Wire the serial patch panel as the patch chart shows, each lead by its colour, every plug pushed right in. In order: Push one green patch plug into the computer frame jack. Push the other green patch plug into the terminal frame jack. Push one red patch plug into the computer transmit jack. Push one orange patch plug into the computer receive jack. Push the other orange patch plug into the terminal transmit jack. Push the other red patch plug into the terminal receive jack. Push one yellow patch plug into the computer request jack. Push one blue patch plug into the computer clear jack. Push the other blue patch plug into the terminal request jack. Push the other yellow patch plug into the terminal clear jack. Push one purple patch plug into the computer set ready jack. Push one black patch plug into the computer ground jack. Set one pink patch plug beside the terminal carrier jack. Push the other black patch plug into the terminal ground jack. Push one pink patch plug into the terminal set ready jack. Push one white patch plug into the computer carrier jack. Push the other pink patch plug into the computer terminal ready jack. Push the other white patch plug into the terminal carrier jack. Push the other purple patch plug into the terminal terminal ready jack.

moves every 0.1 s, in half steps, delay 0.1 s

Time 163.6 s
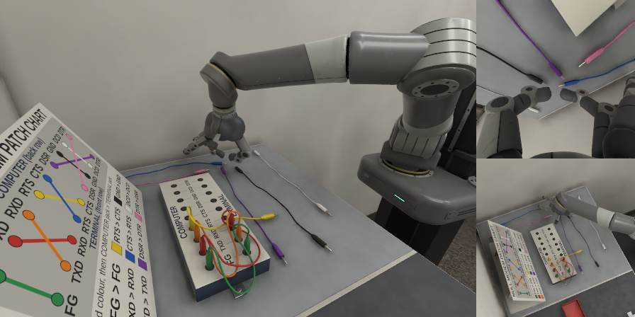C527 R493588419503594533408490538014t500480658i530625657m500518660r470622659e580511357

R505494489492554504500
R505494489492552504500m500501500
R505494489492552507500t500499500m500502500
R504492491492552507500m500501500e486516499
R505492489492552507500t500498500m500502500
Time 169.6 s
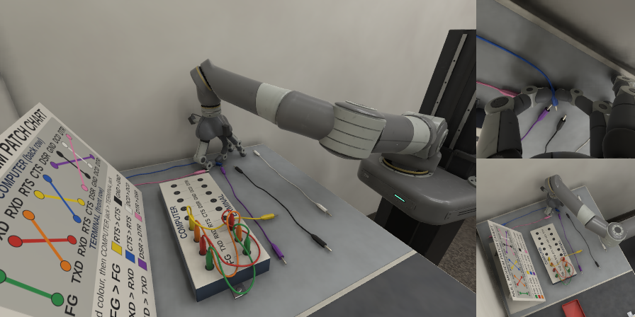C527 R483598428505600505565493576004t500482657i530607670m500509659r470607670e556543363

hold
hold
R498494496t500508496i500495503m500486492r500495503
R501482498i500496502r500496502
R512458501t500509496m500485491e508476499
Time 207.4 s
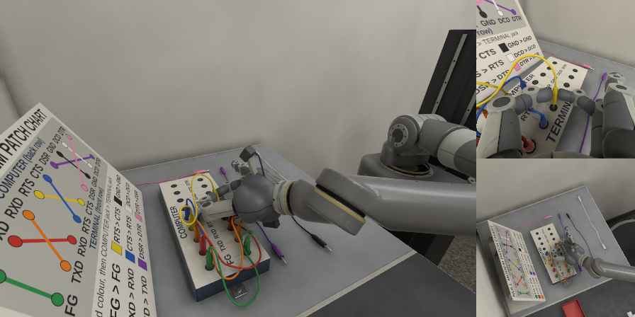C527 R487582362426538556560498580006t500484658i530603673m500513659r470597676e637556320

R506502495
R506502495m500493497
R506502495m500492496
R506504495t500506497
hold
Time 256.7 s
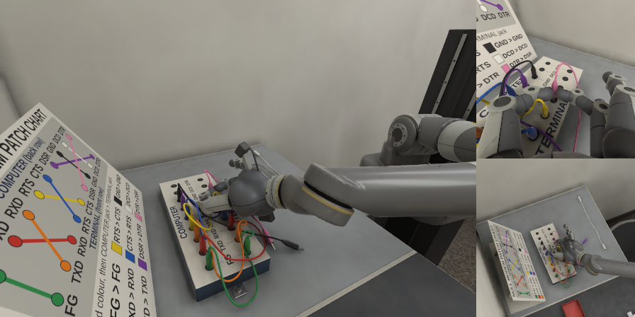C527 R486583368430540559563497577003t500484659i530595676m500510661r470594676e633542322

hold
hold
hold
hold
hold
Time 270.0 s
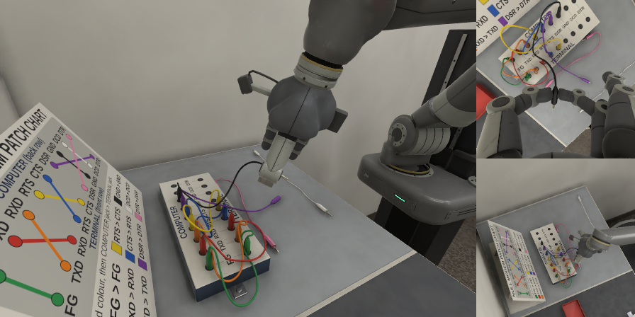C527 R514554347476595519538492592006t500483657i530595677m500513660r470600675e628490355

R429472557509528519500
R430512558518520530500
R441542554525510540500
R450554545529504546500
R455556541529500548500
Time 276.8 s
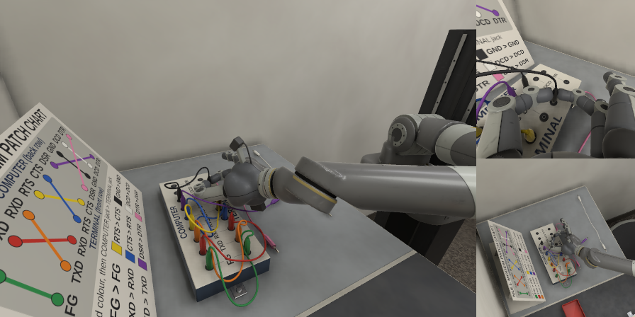C527 R482583376426536556559497580004t500484657i530597675m500512660r470598675e630548321

R500502500t500521486i500498501r500498501
Ri500497501r500497502
R502506501m500466475r500497501
R502508501
R500512500
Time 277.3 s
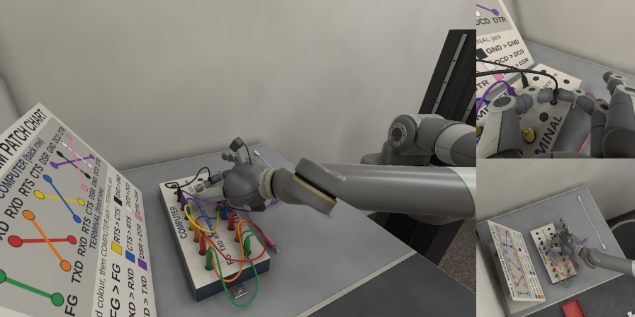C527 R482583376426536556559497580003t500485657i530596676m500512659r470595676e630548321

R500516500
R500518500i500499501
R502520501
R502526501
R503530500
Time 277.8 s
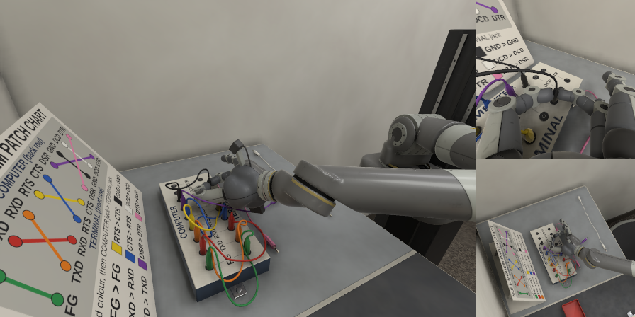C527 R482585376425536556559497581003t500485657i530595676m500512659r470595676e630549321

R503532502
hold
R502528501
R501528498
hold
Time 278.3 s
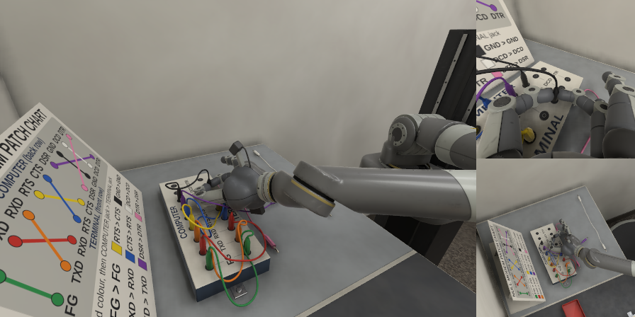C527 R482586376426537556559497580003t500485656i530595677m500512659r470595676e630549321

R503522502
hold
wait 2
R504522501
R504524501
hold
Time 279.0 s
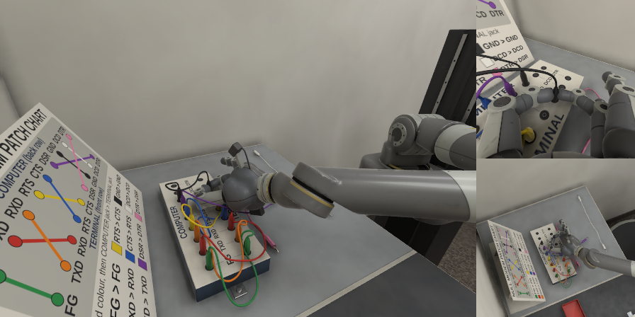C527 R481586376426537556559497580003t500485657i530595677m500512660r470595676e629549321

hold
R504514501t500519488i500503498m500469477r500503499
R504506501t500510494i500514492m500482488r500513494
R504504501t500499500i500524486m500499498r500522488
R504502501t500495501i500521487m500505500r500521486
R502492501i500516489m500506500r500519486
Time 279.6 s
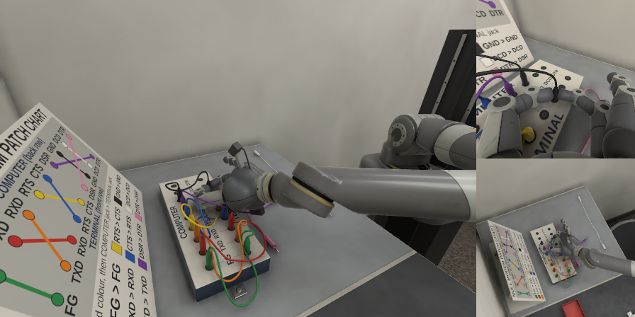C527 R482586376426537556559497580005t500484657i530606670m500512660r470606671e630549321

R502484501t500496501i500510492m500506500
R499486502m500503500r500509492
Rt500505500m500496500r500504496
R496500502t500506500m500495500
hold
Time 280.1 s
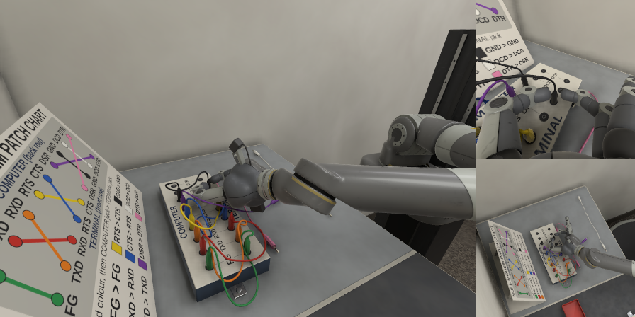C527 R482584376426536556559496580015t500480658i530624658m500518660r470623659e630549321

Rt500500499m500495500
Rt500503498m500494497
R500502503t500512493i500498502m500481489r500501499
R499504502t500520487i500494505m500471478r500497502
R499506502t500522485i500490508m500468475r500494505
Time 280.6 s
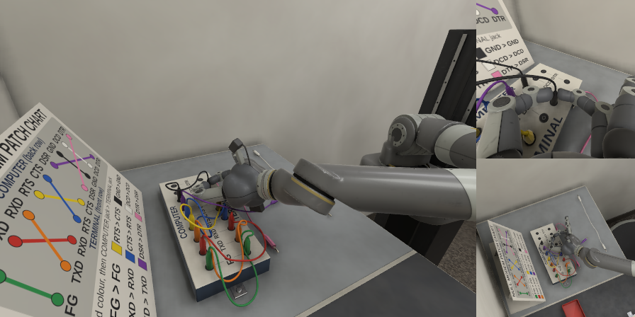C527 R481584376426536556559496581004t500484657i530623659m500512659r470619662e630549321

R502510501i500491507r500493505
R502514501i500492506m500469477r500495503
R502518501i500492505r500496503
R502522501t500521487i500492505r500494504
R502524501i500492505r500493504
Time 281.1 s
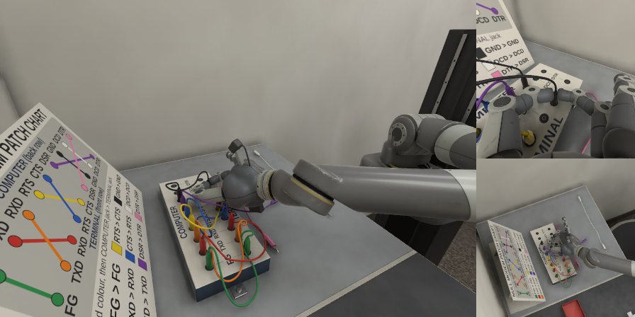C527 R481584376425536556559497581003t500485656i530610669m500512658r470610669e629549321

R502526504i500492505r500497502
R502528504i500493504r500498501
R502528501r500497501
R500528500r500498501
Ri500498501r500497501
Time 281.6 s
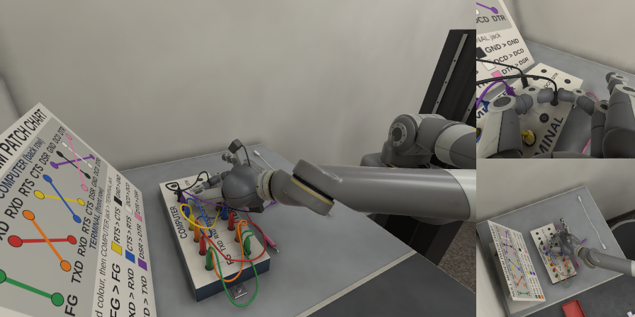C527 R481584376425536556559497581003t500485656i530600674m500512658r470603673e629549321

R502528501m500468477r500496502
hold
Ri500498500r500496502
hold
hold
R502522501t500519489i500502499m500471480r500501499
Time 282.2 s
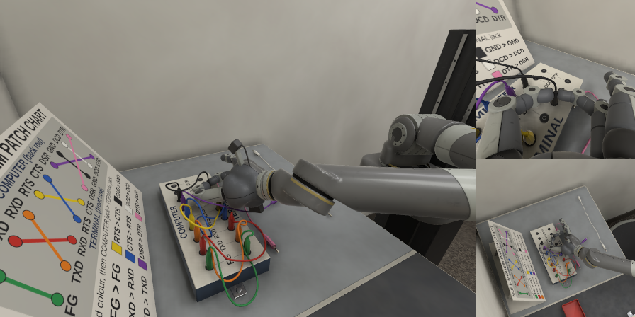C527 R481584376425536556559497581003t500485656i530597675m500512658r470598675e629549321

R502516501t500510494i500512494m500484490r500512493
R502510501t500499500i500520488m500500499r500522486
R502506501t500495501i500521486m500506501r500523485
Rt500494502i500516489m500507502
R502502501t500495501i500511491r500509492
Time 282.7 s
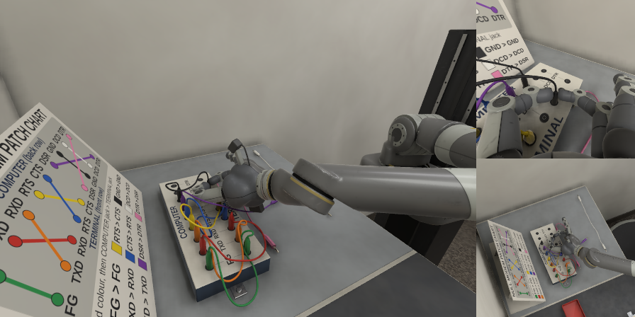C527 R481584376426537556559497581007t500483657i530613666m500514659r470616664e630549321

R506490499t500496501m500503501r500504496
R514478495m500501500
R526460494500496497500m500499500r500505496
R538446498498490493500t500501500
R549456501495480486500
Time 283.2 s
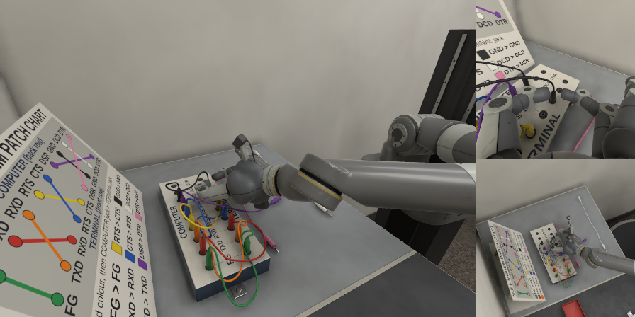C527 R484580375425537555558496581018t500478658i530624657m500519660r470621660e634545322

R552472496493472480500t500502500r500501499e554364554
R553486492493470475500t500501499m500498499e547368569
R552496483494468474500t500501500m500499500e538372580
R551502478496466472500t500501500e528380590
R549506474498464469500e515392595
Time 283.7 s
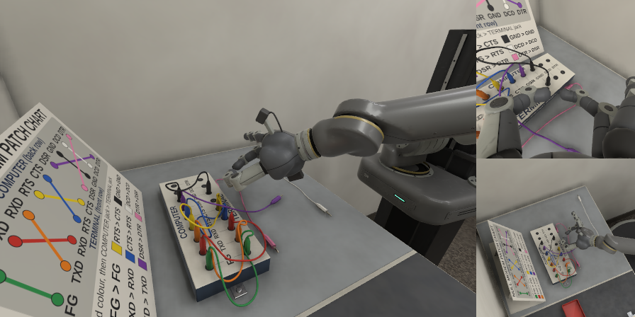C527 R497573373422552536537492592015t500479658i530624657m500517660r470625657e647510338

R547510470501462468500e505406595
R543510465504462468500e493418594
R543512462505462466500t500501500e481430590
R541512458506462468500
R539514454511462468500
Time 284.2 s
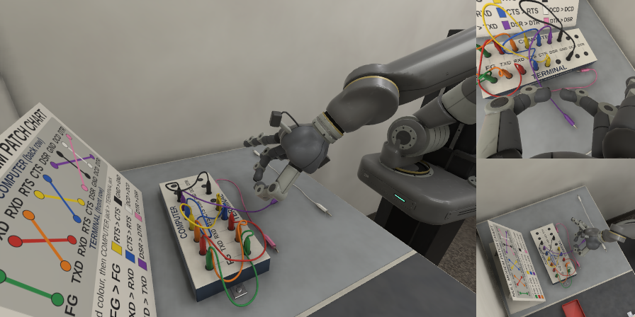C527 R512576362435576508495486599014t500480658i530624657m500517660r470625657e648485364

R539518447512462469500
R534522446513466472500
R523524458510474480500
R512522469508482486500
R506512485
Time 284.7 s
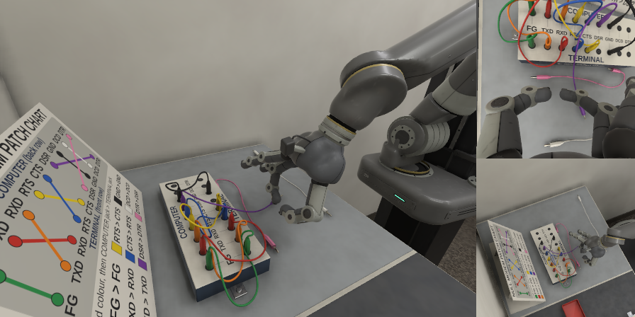C527 R522582349456590499459481589013t500481658i530624657m500517660r470625657e640479373

R502504497
hold
hold
R481510489
R462524477500498500500
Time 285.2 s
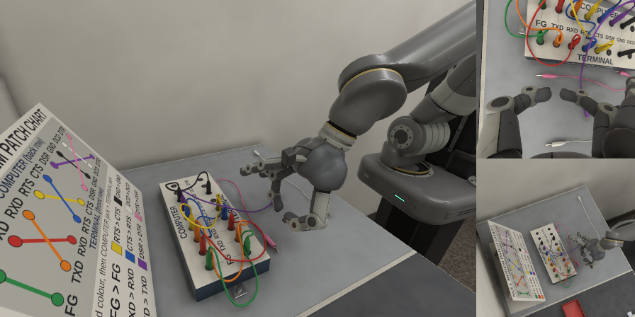C527 R523583347458591499455481587013t500481658i530624657m500517660r470625657e638479373

R453546476
R458558479
R472550487
R491534496499498502500
R514516505499486502500
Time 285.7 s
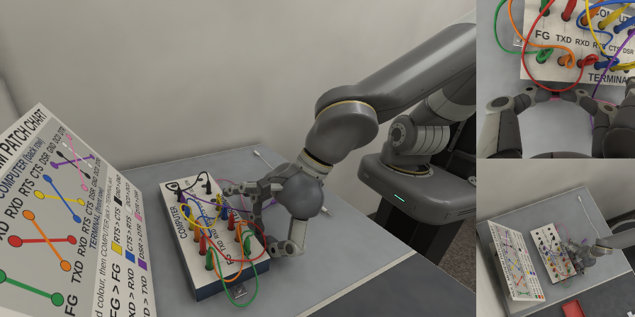C527 R514594341459591499454480587013t500481658i530624657m500517660r470625657e627485362

R526504512500474500500
R534500515498468499500
R535500516498464499500
R537500517500464500500
R537500517501464498500
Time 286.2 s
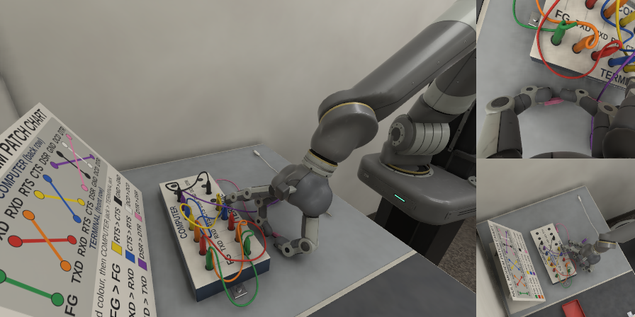C527 R520597344460591489435481573013t500481658i530624657m500517660r470625657e625478376

R535500513501466498500
R528496513500472500500
R517482507500488497500
R503470502501508496500
R498476499505530494500
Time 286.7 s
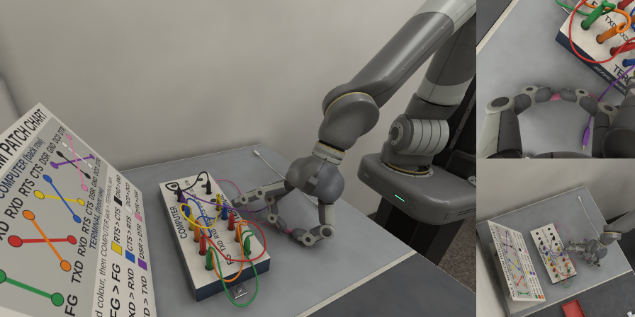C527 R528595347465591479418481554012t500481658i530624657m500517660r470625657e624472393

R498484499507546490500t500499500
R500490500508554489500
R500492500505554489500m500501500
R500492500504554488500
R502492501504554488500t500499500
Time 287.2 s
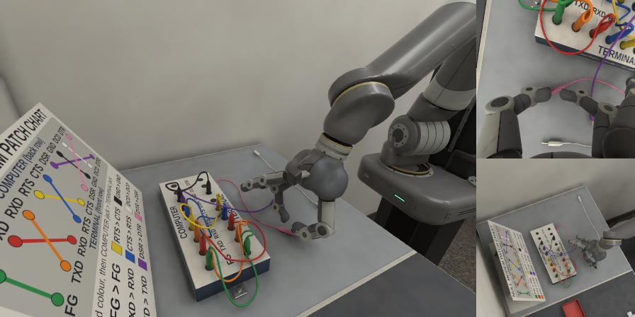C527 R528591348468595497445484582013t500481658i530624657m500517660r470625657e630476380

R502492501502554487500
R502492501499554487500t500499500m500501500
R500494503497554488500
R502494501497552488500
R503492502497552488500
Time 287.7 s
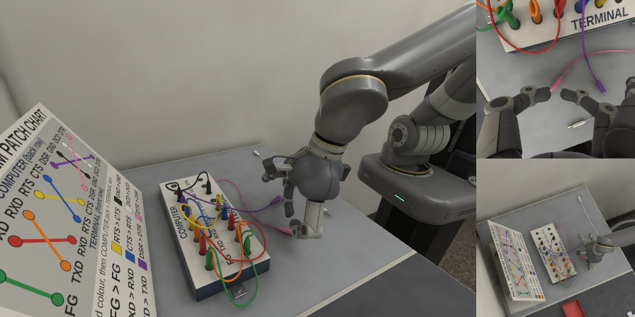C527 R529588348483598511493488599015t500480658i530624657m500518660r470625657e630484363

R503492502494552488500t500499500m500501500
R502492504491552489500
R502492504491550489500
R506490505493538492500
R508488506496526495500
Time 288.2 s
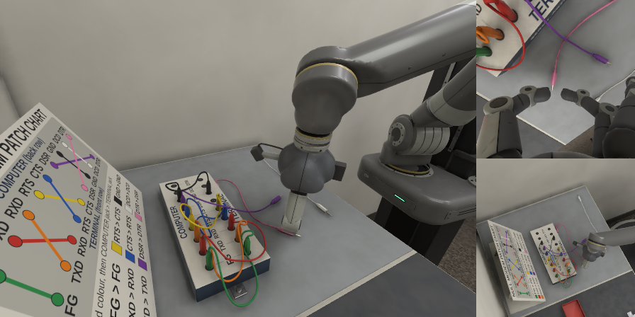C527 R530586349498600510537492592017t500479658i530624657m500519660r470625657e625490357

R505490504
R500498500498502499500
hold
hold
R489516505500494500500
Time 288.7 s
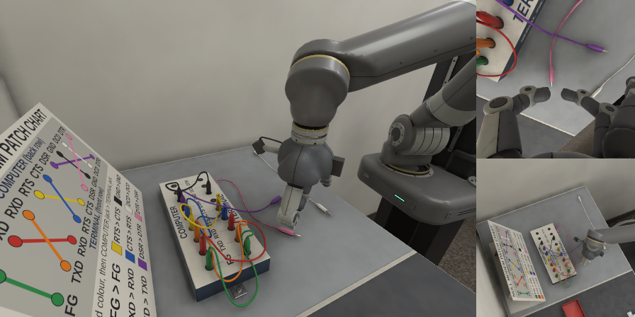C527 R531584349502600506552493585017t500479658i530624657m500520660r470625657e624490357

R477534508500490500500
R473550510500490500500
R478558506500492500500
R488546506
R495528504
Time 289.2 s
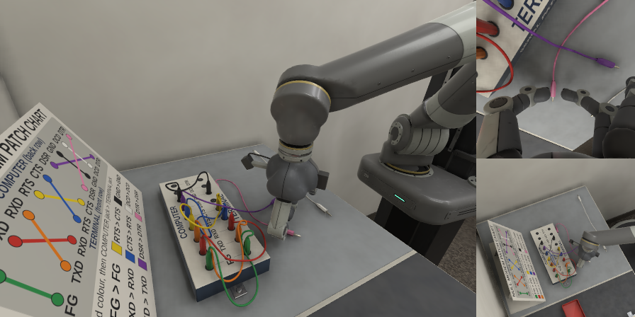C527 R526595351503600507546493589017t500479658i530624657m500520660r470625657e618494353

hold
R500502500
Rt500499501
Rt500503501m500495500
Rt500504501
Rm500495500
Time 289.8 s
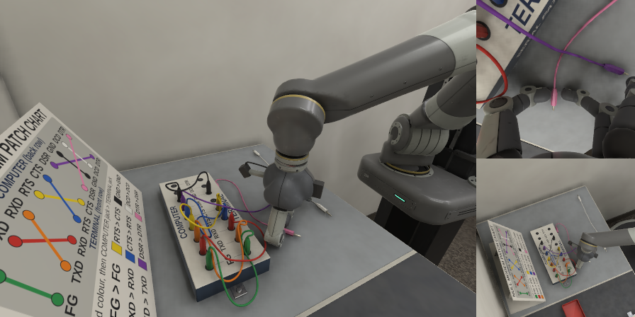C527 R526598351502600507545493589016t500480657i530624657m500519660r470625657e617495352

Rt500504501m500494500
Rm500495500
Rt500503500m500494499
Rt500500499i500499501m500498498r500499501
Rt500502498i500496504m500495496r500495504
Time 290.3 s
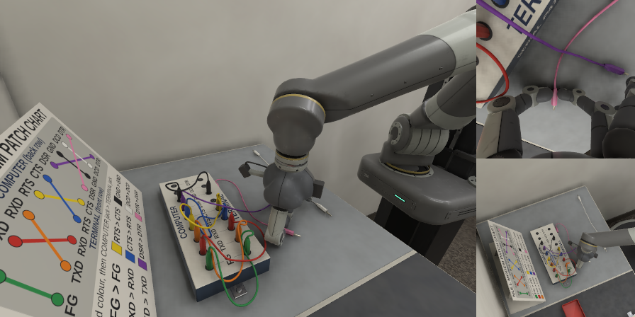C527 R526598351502600506545493589006t500483658i530624657m500512661r470625657e617495352

Rt500505497i500493506m500492495r500493506
Rt500504498i500492506m500494497r500493506
Rt500503499i500492506m500497499r500492506
Ri500492506r500493506
Rr500495503
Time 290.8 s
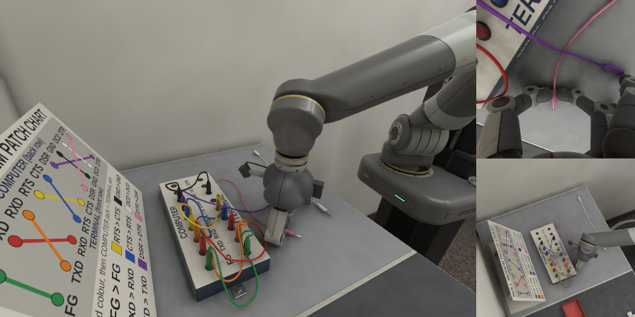C527 R526598351502600507545493589004t500483657i530616663m500511659r470617663e617495352

Ri500495504r500497502
Ri500497502r500499500
Rr500498501
hold
hold
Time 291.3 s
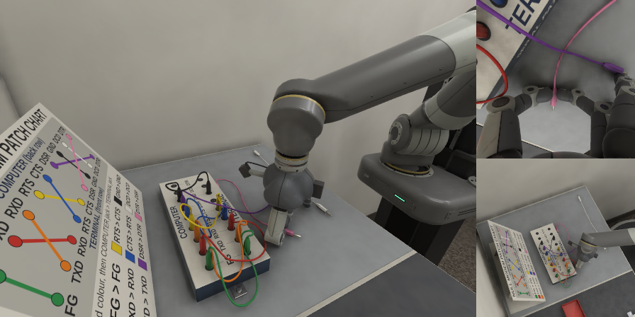C527 R526598351502600507546493589004t500483657i530611668m500511659r470611667e617495352

hold
R506496495i500502499r500501499
R515488486i500503498r500503498
R530470472t500503499i500504498m500497499r500504498e534492500
R544452460i500503498r500504498
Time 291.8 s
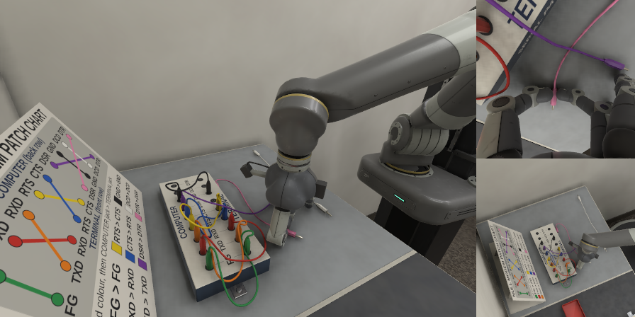C527 R527597350502600507545493589004t500483657i530612667m500511659r470611667e618494353

R555434451500502500500
R559420449t500503499i500504497m500496499
R560410452501504498500m500495498r500501499
R558404458501506498500t500504498i500506495m500494497
R555400466501506498500t500505498i500502498m500493497r500499500
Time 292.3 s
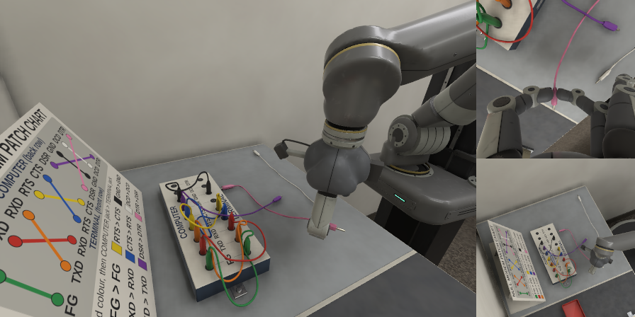C527 R542578337502600507547493588003t500484657i530615665m500511660r470615665e634488358

R550396472501506498500t500505497r500497502
R545392476501506498500t500506497i500501499m500492496r500496503
R540390479501506498500i500502498m500490495r500495503
R533388485500506497500
R526386492500506497500t500507496i500502498m500489494r500496502
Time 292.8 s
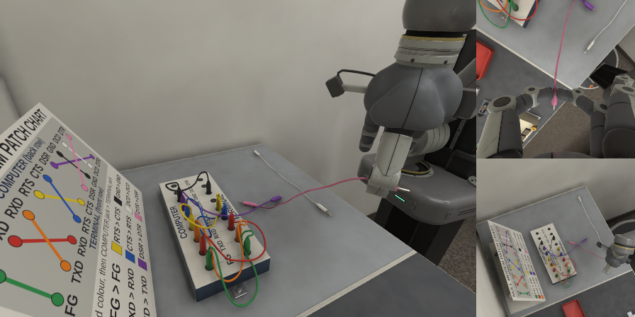C527 R555552330501600507552493585003t500484658i530613667m500511661r470612667e643481369

R511382498501506498500t500508496m500488494r500497502
R493386502500504500500i500504497m500487493r500497502
R455418511503504502500t500509495i500504497r500496502
R421458524507506508500i500504497m500486492r500496502
R403508531513504517500t500510494i500503498m500485491r500496502
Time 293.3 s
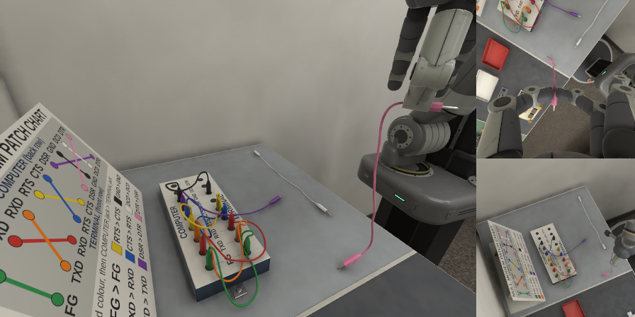C527 R555519329500600508556494582002t500485658i530610669m500511661r470606670e635479373

R404544537520502527500
R410562538522502534500i500502499m500484490r500497502
R413568541525500538500t500511493m500483489r500496502
R416570548528498540500i500498501m500482489r500496502
R417570549529500541500t500512493r500496502
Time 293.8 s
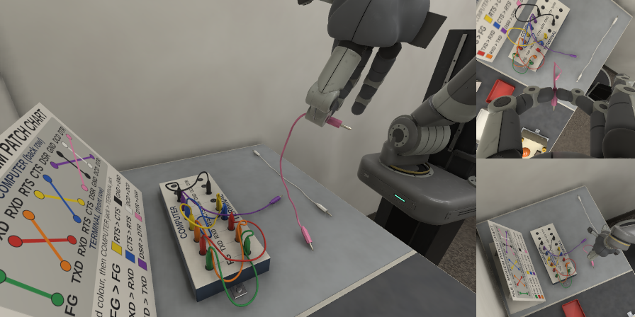C527 R532528338481595523560493580002t500485658i530611668m500511661r470602672e633486361

R420572548530500544500i500497502m500481488r500496502
R422572550530498544500i500495503
R424572551530498544500
R421576551528498543500
R422580552528498540500i500496502r500498501
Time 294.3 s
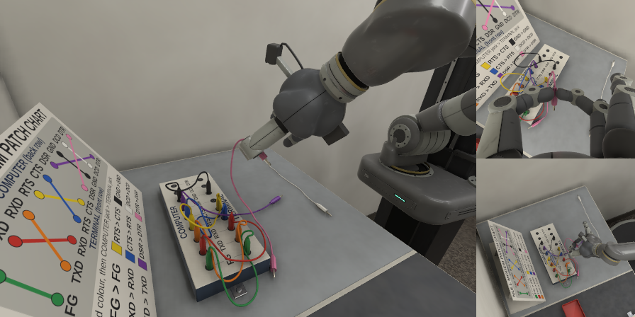C527 R507549354446569548562494578002t500485658i530606671m500511661r470596675e640503343

R427582553526498536500e483618428
R432584549520498530500i500496502e472618440
R439584547515500523500i500496502e463612453
R456572537509500514500
R472552524i500496502
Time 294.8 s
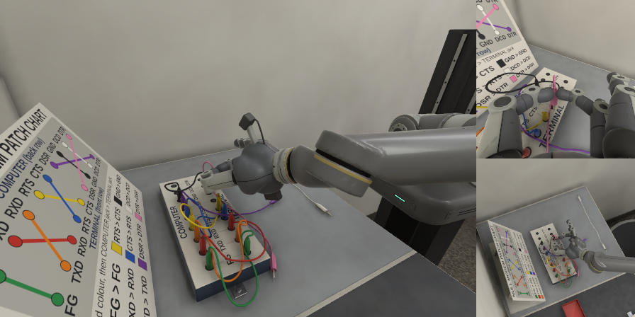C527 R487571367429538560563496577002t500485658i530601674m500511661r470595676e634534325

R489526512
R496508505
hold
hold
R498510499t500511493i500498500m500482489
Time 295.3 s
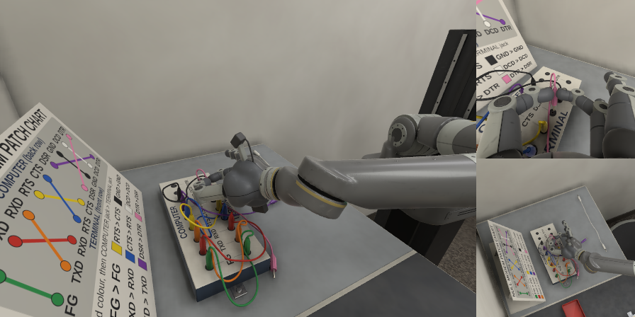C527 R483578370428536560563497578002t500485658i530598675m500511661r470595676e630540323

R498518499t500510494m500484490
R498516499t500509494i500498500m500486491
R499508502t500508495
R499506502t500508496i500499501m500486492
R500506500m500487493
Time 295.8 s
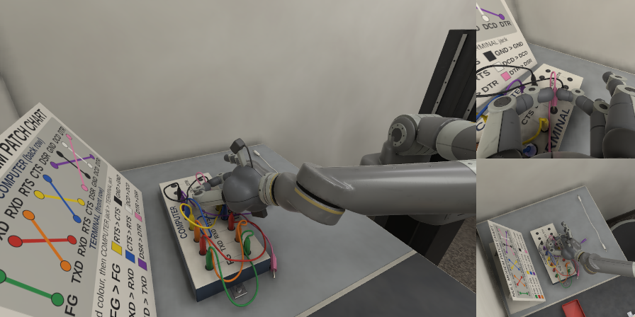C527 R483581370428536560563497578002t500485658i530595676m500511661r470595676e630542323

R505504496t500507496
R508502496m500488493
R509502494
R508502493t500507496
R509502494
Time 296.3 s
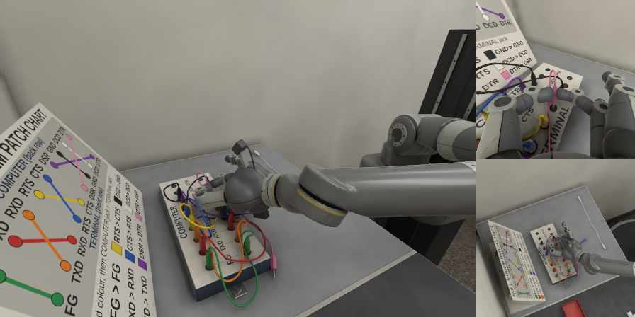C527 R484581369428536560563497578002t500485658i530594677m500511661r470595676e631542322

R509504494
R509504494
R509504494
R505504496
hold
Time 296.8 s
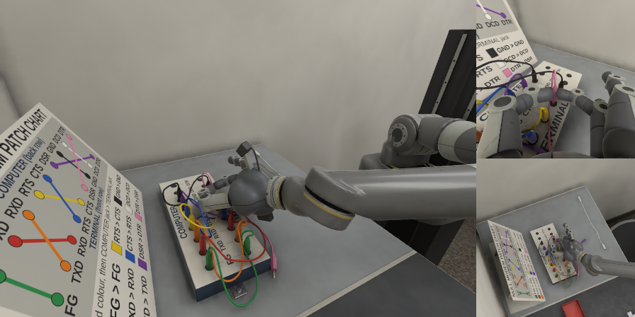C527 R486581368428535560563497578003t500484659i530594677m500511661r470595676e633542322

hold
hold
R505504496
R506504495
hold
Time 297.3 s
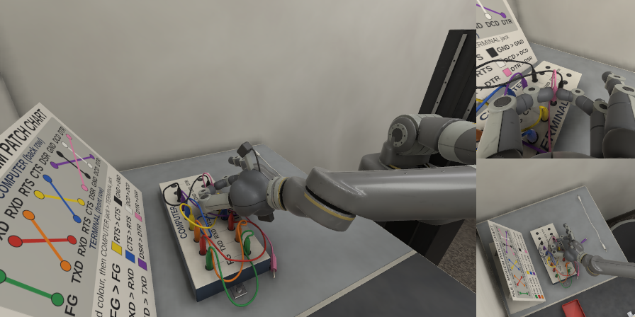C527 R486582368428535560563497578003t500484659i530594677m500511661r470595676e634543322

hold
R501506498
R501508498
hold
hold
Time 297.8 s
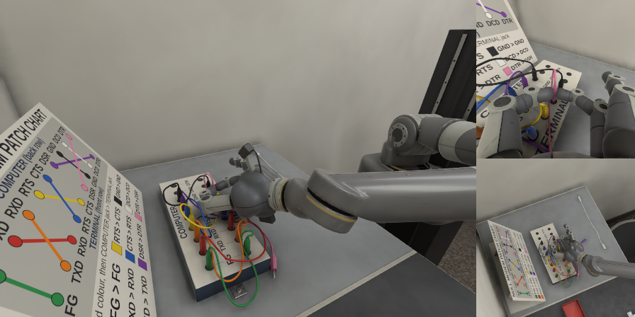C527 R487582367428535560563497578003t500484659i530594677m500511661r470595676e634543322

R501504498t500510494i500503499m500485491r500502499
Rt500517489i500506497m500475483r500505498
Rt500523483i500504498m500466472r500504498
Rt500524483i500501499m500465471r500501500
Ri500498501r500498501
R501506498i500497501r500497501
R503508500t500524482i500497501m500464471r500497501
